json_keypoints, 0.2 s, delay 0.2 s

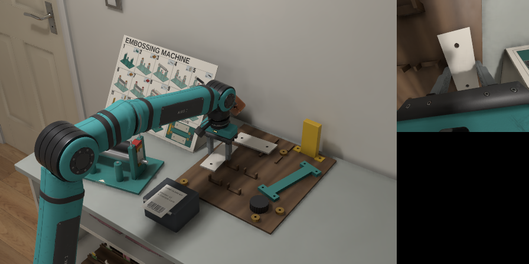R 703 -311 21, 0 0 -100, 28 96 0, 55. Base. Camera -660 -690 1117, 77 26 -58, 29 -96 -3
{"arm": {"points": [702.5, -310.9, 141.1, 692.0, -346.9, 21.1, 713.1, -275.0, 21.0]}, "base": [0.0, 0.0, 0.000]}

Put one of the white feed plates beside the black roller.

{"arm": {"points": [702.6, -310.1, 191.8, 693.5, -341.5, 71.9, 711.9, -279.0, 71.8]}, "base": [0.1, 0.0, 0.000]}
